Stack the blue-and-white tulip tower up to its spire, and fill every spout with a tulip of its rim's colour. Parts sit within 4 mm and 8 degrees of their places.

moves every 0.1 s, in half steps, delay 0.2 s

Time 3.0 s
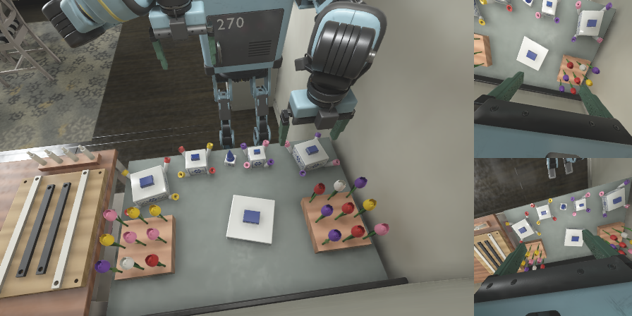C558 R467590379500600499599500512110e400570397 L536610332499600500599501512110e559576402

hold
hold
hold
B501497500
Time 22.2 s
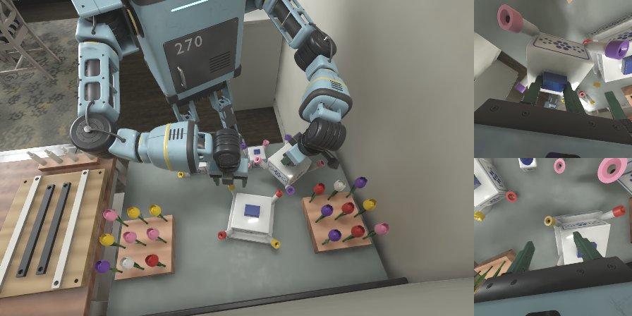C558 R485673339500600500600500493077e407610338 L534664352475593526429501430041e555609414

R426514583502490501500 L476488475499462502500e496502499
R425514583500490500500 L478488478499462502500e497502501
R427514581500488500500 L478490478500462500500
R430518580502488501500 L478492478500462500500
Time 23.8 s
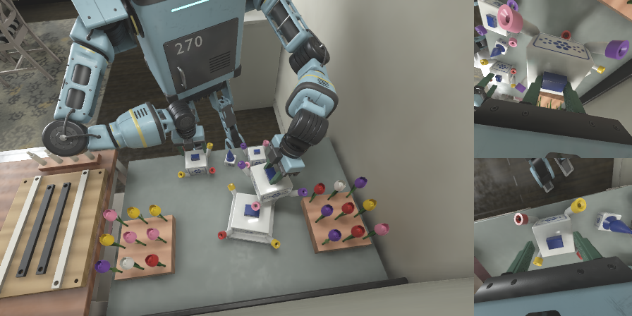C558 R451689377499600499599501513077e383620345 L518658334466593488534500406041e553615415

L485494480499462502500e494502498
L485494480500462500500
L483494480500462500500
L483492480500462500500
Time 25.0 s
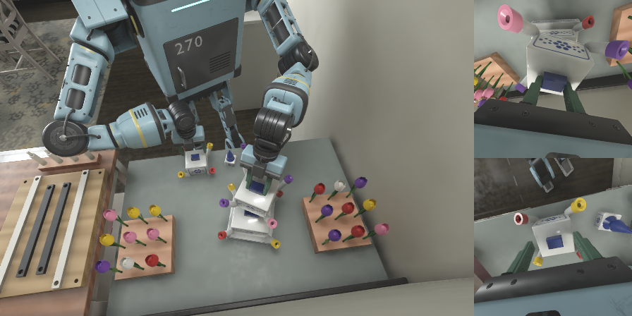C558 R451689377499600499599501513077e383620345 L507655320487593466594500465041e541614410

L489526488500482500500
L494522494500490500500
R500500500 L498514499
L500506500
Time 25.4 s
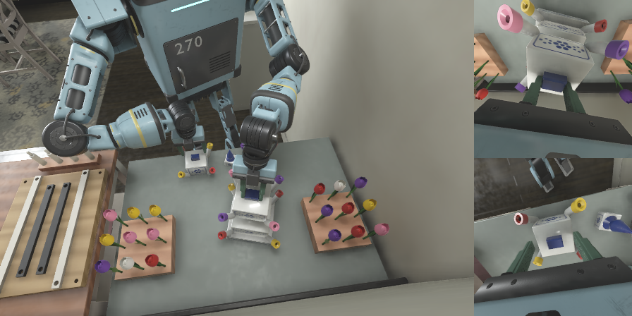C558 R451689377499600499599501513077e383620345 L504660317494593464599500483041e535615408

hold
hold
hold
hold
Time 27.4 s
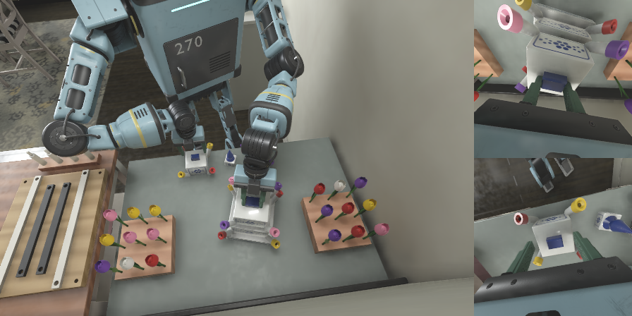C558 R451689377499600499599501513077e383620345 L505667314493593464599502485041e532616408

L499510502
L499508502
L500506500
hold
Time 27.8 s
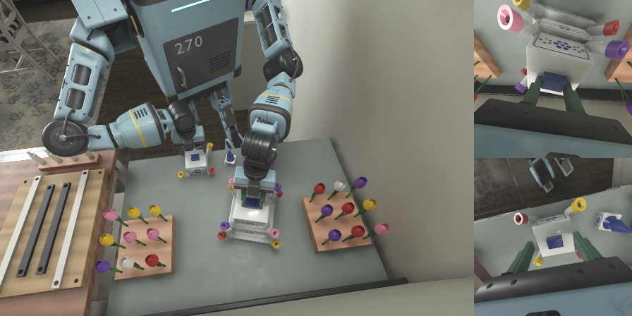C558 R451689377499600499599501513077e383620345 L504669315493593464599502485041e532617408

hold
R499506496503500499484
R501510490
R502518488
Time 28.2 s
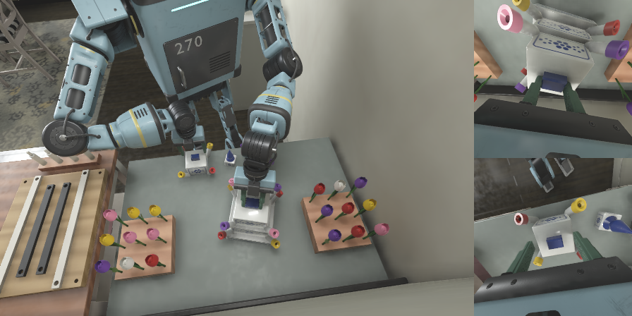C558 R451690377500600500599500513067e383620345 L504669314493593464599502485041e532617408

R502524488500502500500
R501522492
R501516496 L502504501
hold
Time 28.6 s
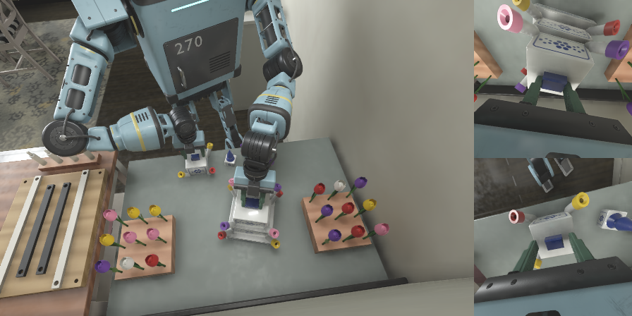C558 R451694375500600501599500513061e382621346 L504669314493593464599502485041e532617408

R500502500
hold
R500500500500500500460
R500500500500500500460
R501500498500500500460
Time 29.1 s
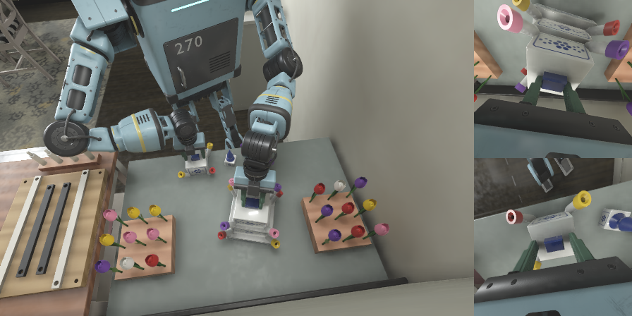C558 R451695375500600501599500513060e382621346 L504669315493593464599502485041e532617408

R501498498500500500460
R501498498500500500467
hold
hold
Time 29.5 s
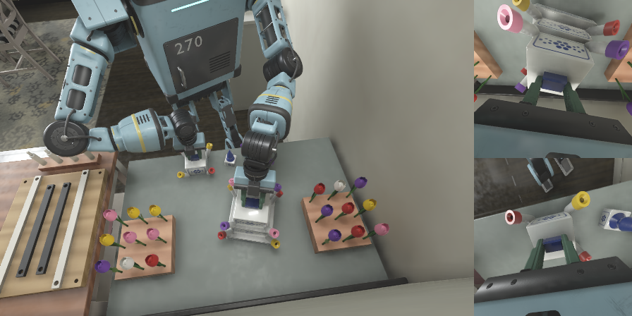C558 R451695375500600501599500513033e382621346 L504669315493593464599502485041e532617408

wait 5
L500498500
hold
hold
hold
L500502500500500500524
L500504500
hold
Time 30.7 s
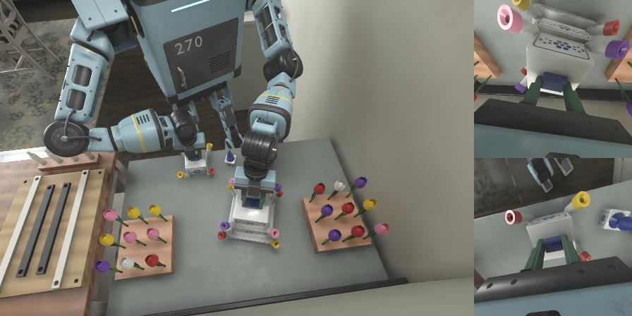C558 R451695374500600501599500513033e382621346 L505669314493593464599502485041e532617408

L502506501
hold
hold
hold
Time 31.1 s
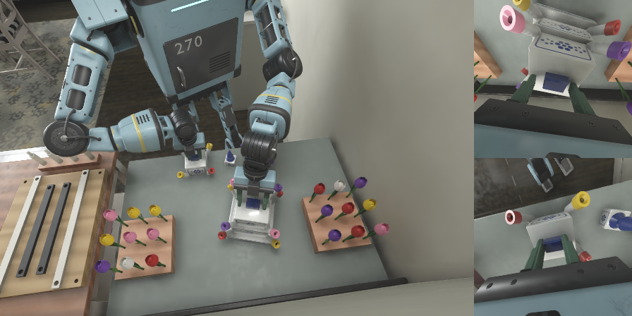C558 R451695375500600501599500513033e382621346 L504669314493593464599501485065e532617408

hold
L502500501
L502490501
L501470503
L500446506
L501440517500498500504
L505458537500496500500
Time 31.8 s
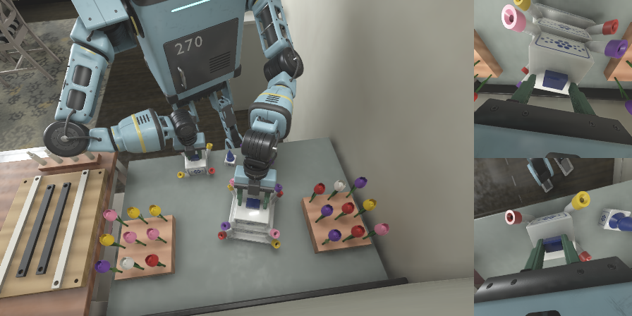C558 R451695374500600501599500513033e382621346 L505665315493593464599502485065e534616408

R499494502 L507486561500494500500
R501484503 L513514582500490500500
R503466499 L512532597500490500500
R501442496 L513542601501490498500e553554568
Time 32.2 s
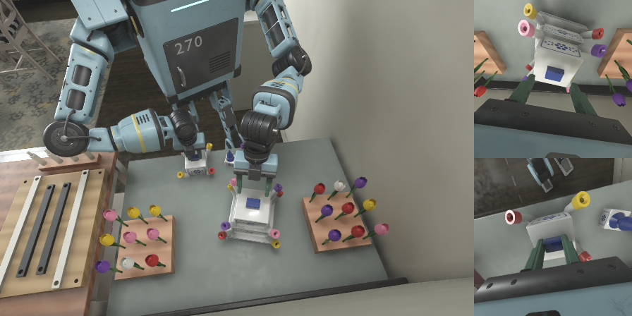C558 R451695375500600501599500513033e382620346 L506658324495593463599501488069e544622415

R505422491 L513544603501490498500e549548569
R513412481497502501500 L511544602500488500500
R521414469497504503500 L511546602502488501500
R533420452496504505500 L513544601502490501500
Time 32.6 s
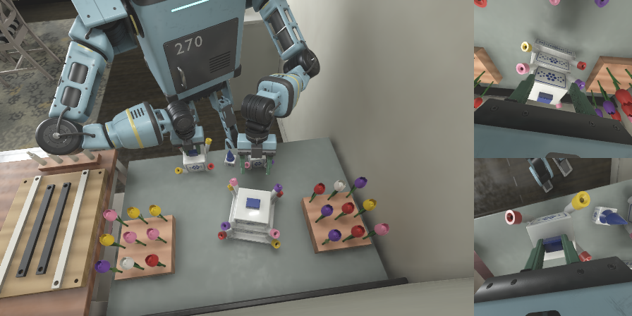C558 R452681373500600501599500512033e382614343 L509666346498593463600500496069e555633430

R541430440498504506500 L514544599500490500500
R546436431496506505500 L511550596501488498500
R548440430496506505500 L509554583501488498500
R550444430496508505500 L507560561500490500500
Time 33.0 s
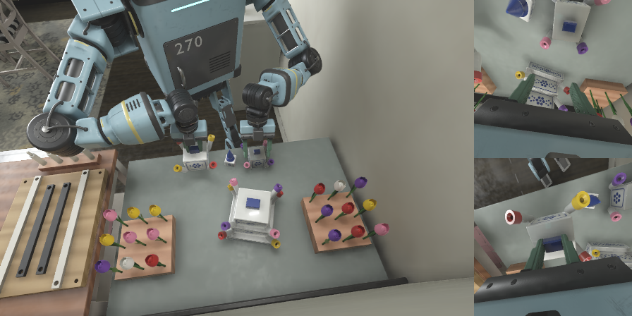C558 R459665363496600499599504509033e389606338 L511676368501593462600500505069e561641447

R553444429496508505500 L507562542500492500500e506516546
R555448430496508505500 L503548522500494500500
R558450431497508503500 L502530507
R562452432498510499500
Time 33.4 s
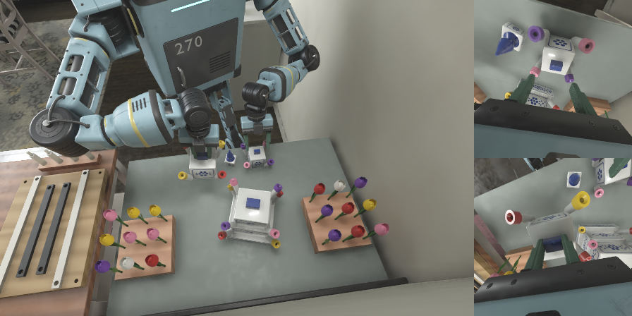C558 R470653348492600497600508503033e400600335 L513688380505593463599500512069e562645458

R564454433498510499500 L500502500
R569458432499510497500
R574464436499510496500
R577472439502512492500
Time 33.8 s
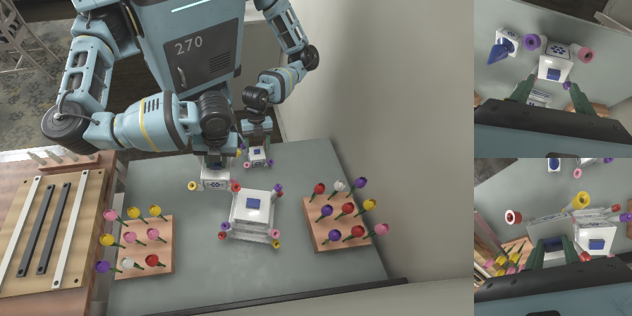C558 R483643333491600497600509496033e413595334 L513690380505593463599500513069e562646458

R578482441503512490500
R574498448501512490500
R561514461501508492500
R542528474500506494500
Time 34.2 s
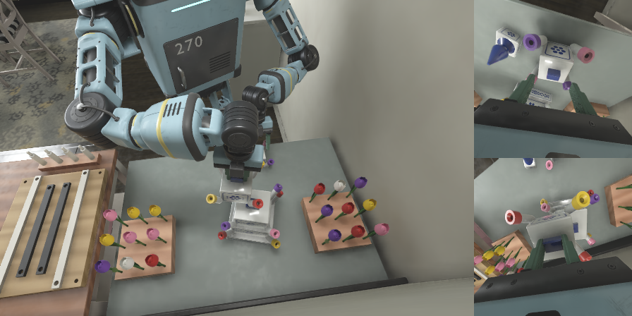C558 R499638321496600500599504488033e428592336 L513690380505593463599500513069e562646458

R521532486
R506524494
R502512501 L500500500
hold
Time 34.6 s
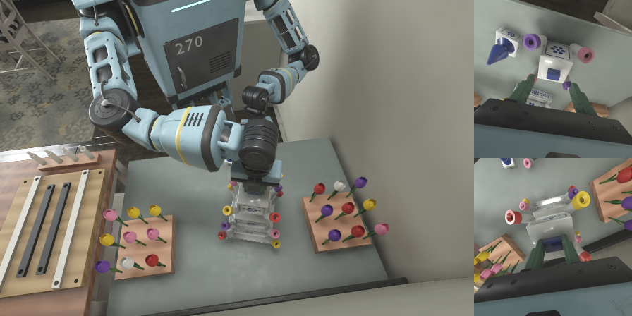C558 R507643316500600501599500484033e434593338 L513690380505593463599500513069e562646458

hold
hold
hold
hold
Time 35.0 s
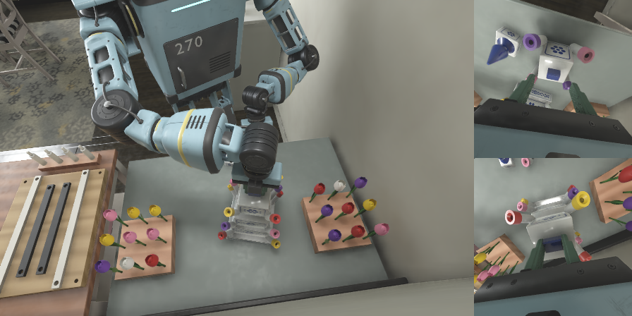C558 R507644316500600501599500484033e434594338 L513690380505593463599500512069e562646458

hold
R498500499
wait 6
R499502502 L500506500500500500484
R499504502 L501512498
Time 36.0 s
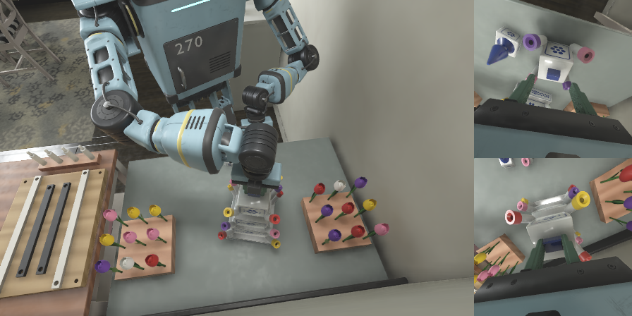C558 R507644316500600501599500484033e434594338 L513690380505593463599500512069e562646458

R499510502 L499520497
R499512502503502499500 L498522499
R497516501 L498520499500498500500
R498516499500500500500 L500514500500498500460
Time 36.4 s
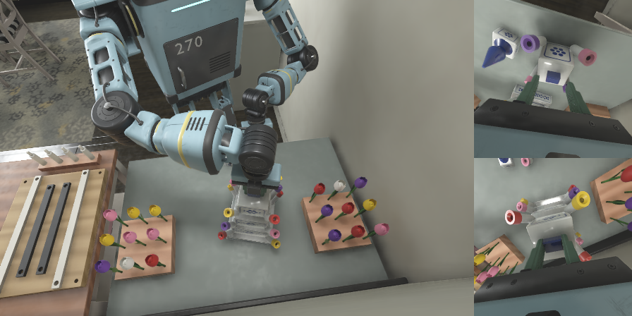C558 R507647316500600501599500484033e433595339 L513694380505593463599500513053e561647459

R500520500 L500506500500500500460
R499520502 L500502500500500500461
R499514502
R500506500
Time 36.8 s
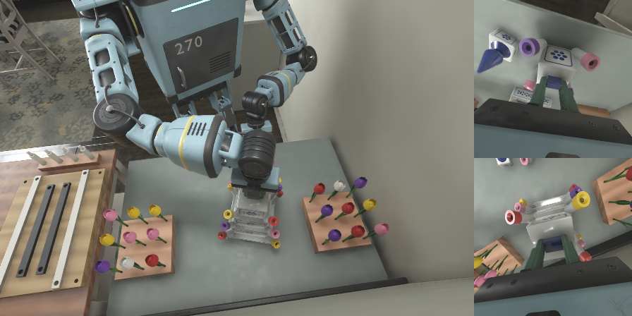C558 R507651316500600501599500484033e433597339 L513696380505593463599500513025e560647459

R500506500
hold
hold
R500498500
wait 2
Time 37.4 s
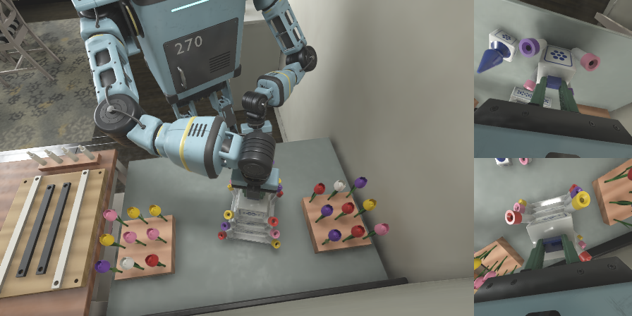C558 R507651316500600501599500484033e433597339 L513696380505593463599500513025e560647459

hold
hold
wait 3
R500500500500500500524
R500504500
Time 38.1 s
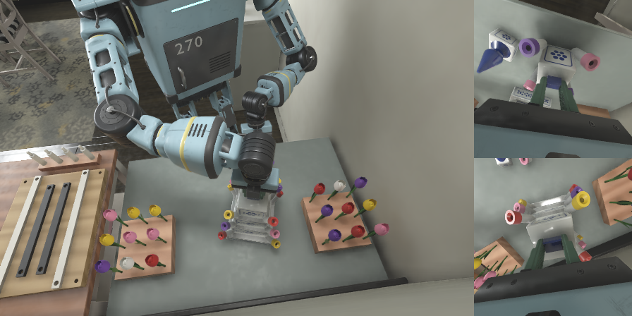C558 R507651316500600501599500484033e433597339 L513696380505593463599500513025e560647459

R500508500
hold
hold
hold
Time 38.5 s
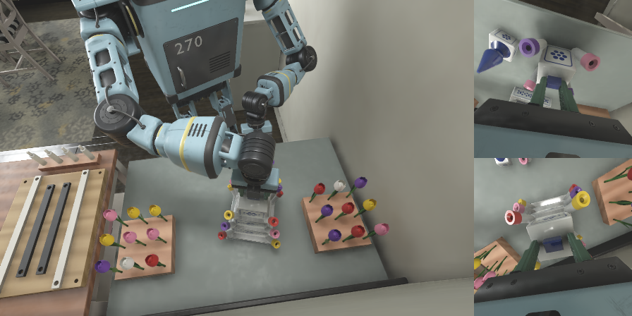C558 R507651316501600501599500484057e433597339 L513696380505593463599500513025e560647459

R497504501 L500498500
R498498499 L502488501
R498484499 L500470500
R500460500 L501444496
R495442503 L500422494
R482440511 L503408484
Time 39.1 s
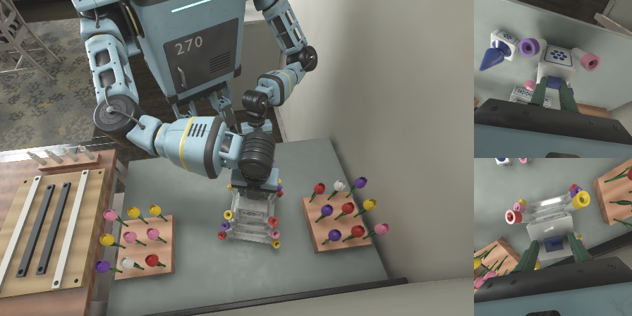C558 R507649316500600501599500484057e433596338 L513692380505593463599500513025e561646458

R465448518 L505406472499502497500
R440468529 L508410456499502496500e505466439
R420486539 L510412442499502496500e502460431
R410498544 L513416435497502495500e497458432
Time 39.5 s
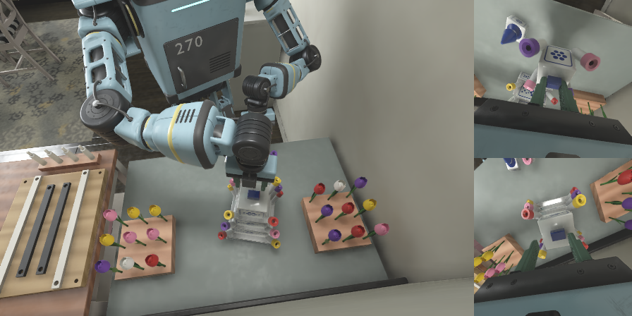C558 R502637319500600501599500484057e424592335 L514673376506593463599499512025e562641448

R409502546 L514418433497502495500e494456435
R409504548 L514420431497502495500e491452436
R406504549 L513420428497502497500
R407504547 L510422430497504497500
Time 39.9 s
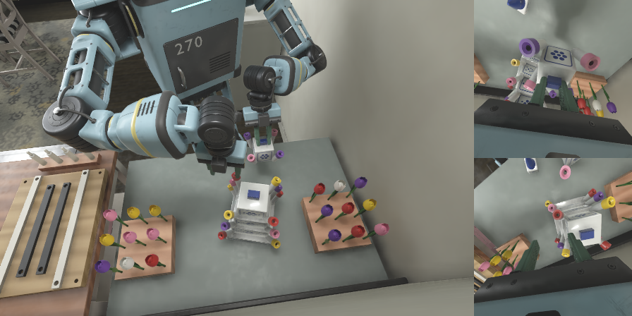C558 R483636328500600500599500484057e404594333 L517655362508592462599496511025e561631434

R409504546 L509424429499504497500
R412502545 L505422428499504497500
R419504543 L499422426499506497500
R441502531 L493428426500508500500
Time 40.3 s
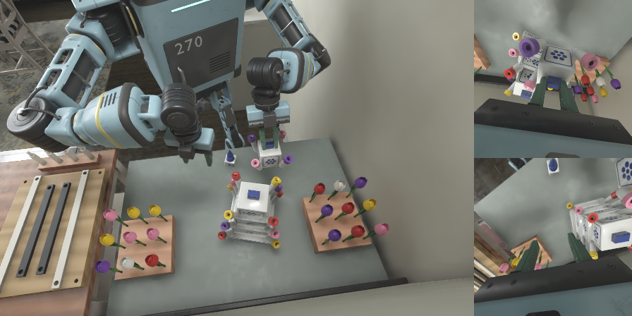C558 R463637338500600500599500484057e384594336 L519639346509591460599494508025e557619421

R462502519502500501500 L485432424499512502500
R482500509 L471444421501516503500
R495500503502500501500 L458462423503520505500
L449488431503522505500
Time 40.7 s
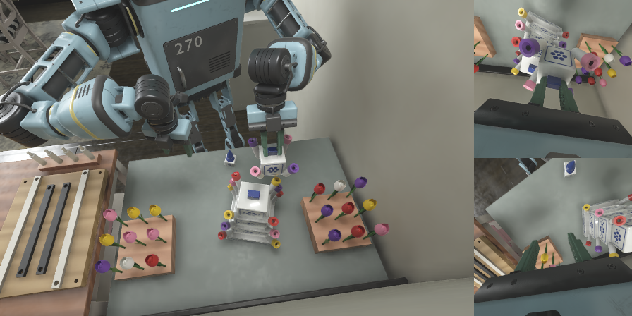C558 R452637344500600501599500484057e375594339 L517624330506591460600494501025e549605409

L451512444503520505500
L463530465503514505500
L478536482501508503500
L492530493
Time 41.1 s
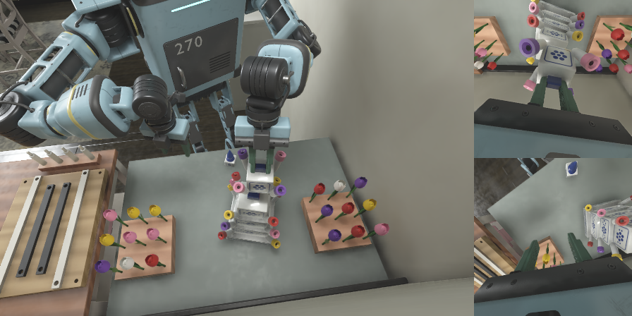C558 R451637344500600501599500484057e375594339 L506623316497593463599498486025e537599403

L497516497
hold
L499502502
hold
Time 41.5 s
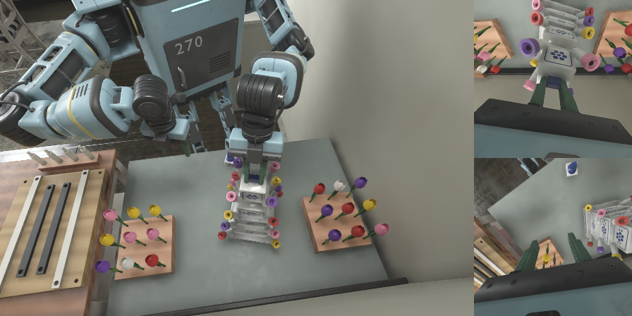C558 R452637344500600501599500484057e375594339 L505628314495593463599499484025e535600403

hold
hold
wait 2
L500502500499502502500
L502506501
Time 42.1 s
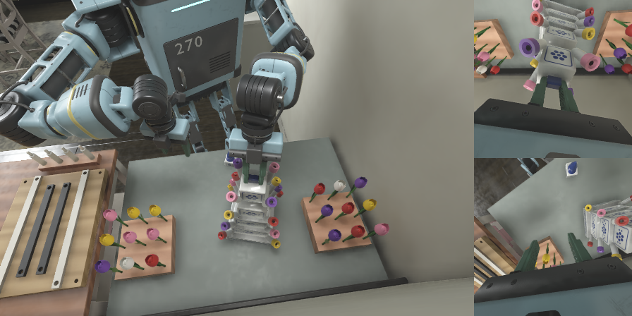C558 R452637344500600501599500484057e375594339 L505628315495593463599499484025e536600403

L504512501499500502500
L502514501
L503518499499500502500
L500520500
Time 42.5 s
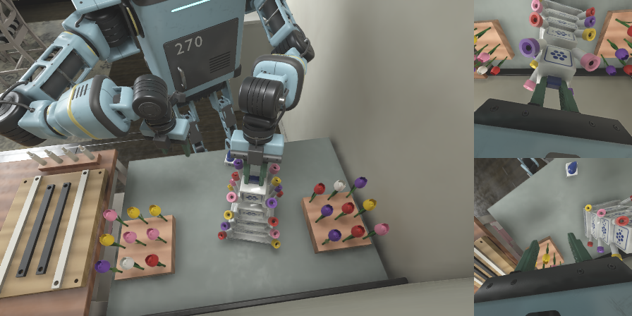C558 R452637344500600501599500484057e375594339 L505630315494593463599500484025e536602404

L502522501
L500520500
L500516500
L500510500
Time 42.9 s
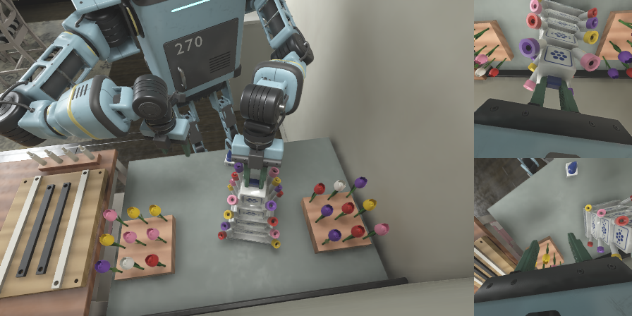C558 R452637344500600501599500484057e375594339 L505635315493592463599501484025e536605404

hold
L500504500
hold
hold
R500500500 L500500500500500500500
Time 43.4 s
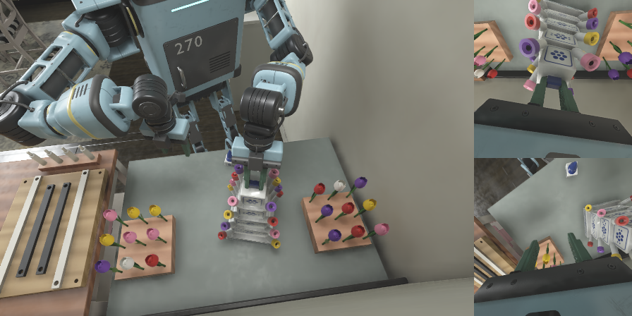C558 R452637344500600501599500484057e375594339 L505636315494593463599500483025e536605404

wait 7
L500500500500500500524
L500502500
L500504500499500502500
hold
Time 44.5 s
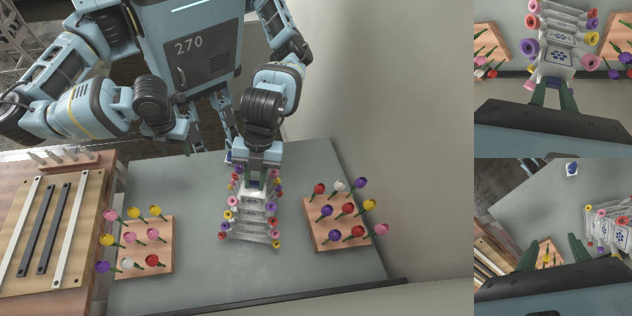C558 R452637344500600501599500484057e375594339 L505636315494593463599500484035e536605404

hold
hold
L498502499
L498492499
L497476501
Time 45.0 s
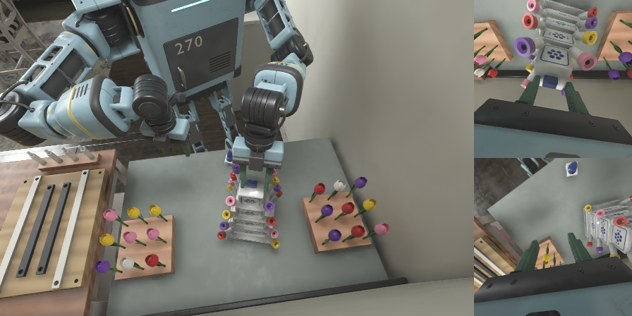C558 R452637344500600501599500484057e375594339 L505636315493592462599501484049e536605405

L502450501
L510436501
L526438504
L542454505
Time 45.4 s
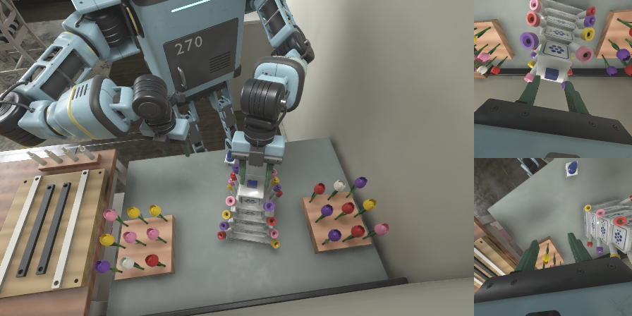C558 R452637344500600501599500484057e375594339 L506627315493592462599501483049e537601403

L545474504
L534490505
L518498504
hold
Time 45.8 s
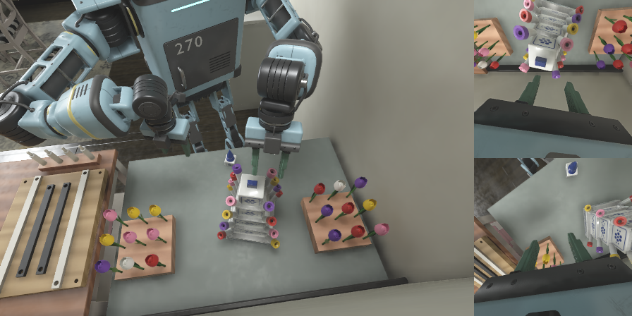C558 R452637344500600501599500484057e375594339 L514620316493592462599501484049e541598404

hold
L501500498
hold
hold
B500499498
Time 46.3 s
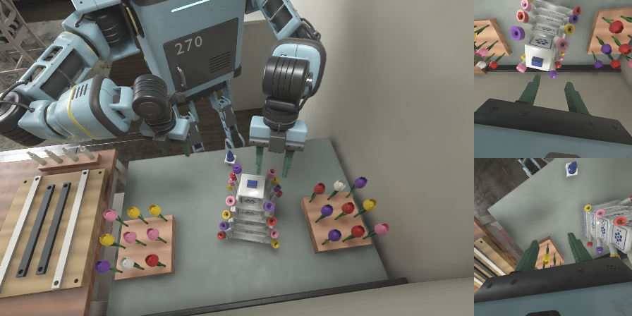C558 R452637344500600501599500484057e375594339 L515620316493592462599501483049e542598404

B503495489
B507487472
B511478454
B514472442
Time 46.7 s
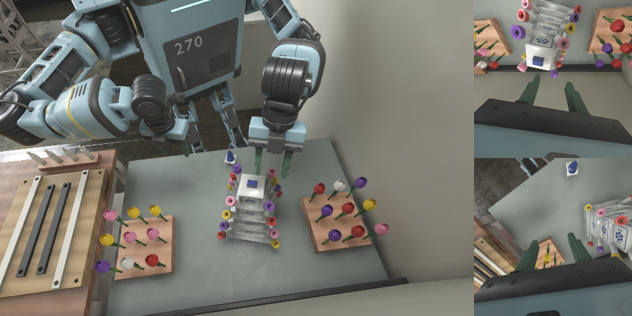C558 R449637343500600501598500481057e370594340 L512620314492592462598501481049e539598399

B515469438
B515470440
B512476450
B508483464
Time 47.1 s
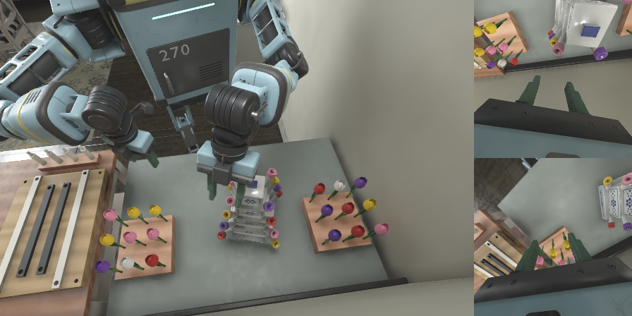C558 R422638334500600501594500465057e343594345 L479620295486592465594501465049e520598374

B504492483
L506498504
hold
hold
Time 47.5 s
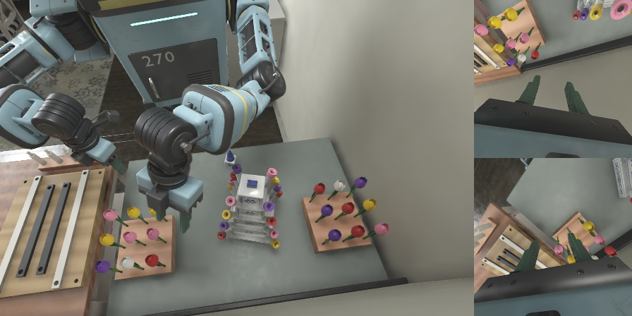C558 R408638332501600501590500457057e333594349 L460620288483593466590500457049e512598365

hold
hold
hold
hold
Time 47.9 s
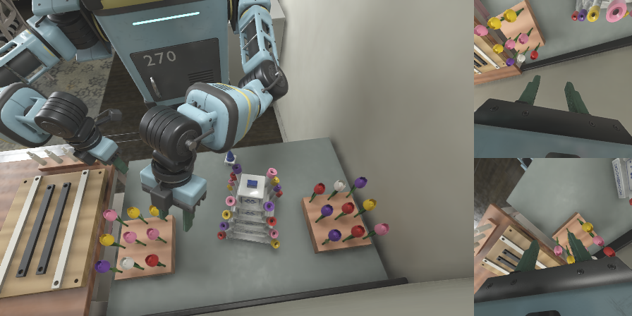C558 R409637333500600501590500457057e334594349 L462620288483592466590501457049e512598366

hold
hold
hold
L502510512500504500540
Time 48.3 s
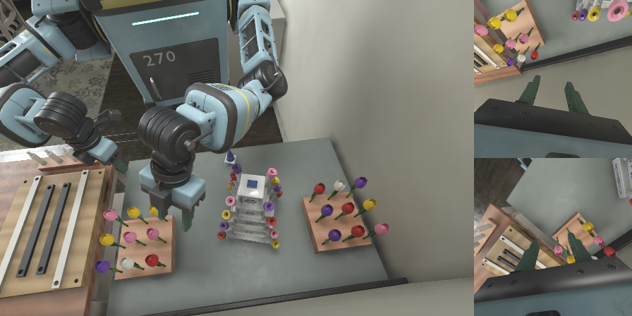C558 R409637333500600501590500457057e334594349 L462620288483592466590501457049e512598366

L507520528500510500540
L512536548500518500540
L516548565500524498540
L517560575502528498500
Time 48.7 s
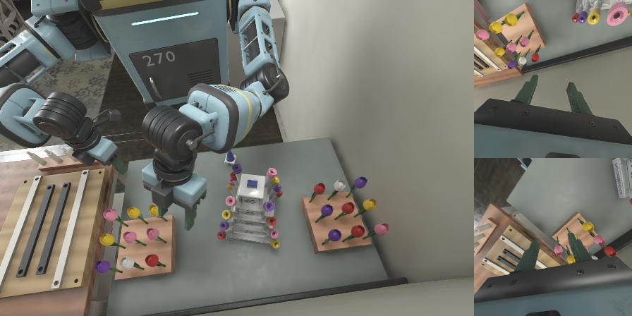C558 R409637332500600501590500457057e334594349 L463623292481592466588500452072e517604368

L517560579502530498500
L519562583502532498500
L519562583502534498500
L519564583500534500500
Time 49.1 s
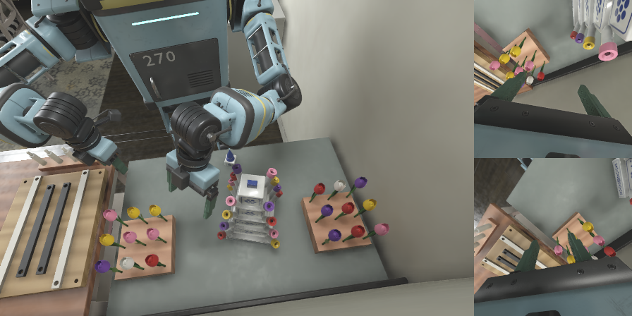C558 R409637332501600501590500457057e334594349 L466635308476593471576499435105e530618376

L519562583500534500500
L519562583502532498500
L519562583502532498500
L519562583502532498500
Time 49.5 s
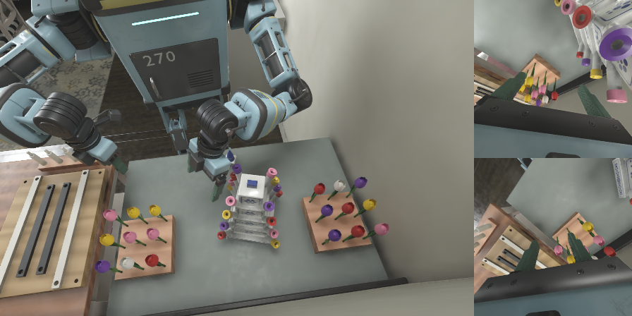C558 R409637332501600501590500457057e334594349 L471648326470593477558499418105e541628388

L519562583502532498500
L519562583502534498500
L521562583502534500500
L521562583502532498500
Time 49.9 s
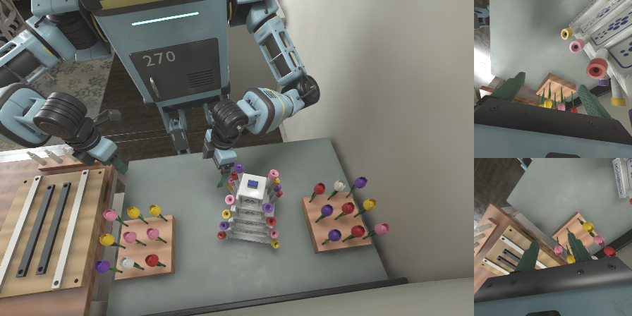C558 R409637332501600501590500457057e334594349 L475662344467593486537499407105e550635401

L521560581500532498500
L519560581500532498500
L521562581502530498500
L519566577502530498500
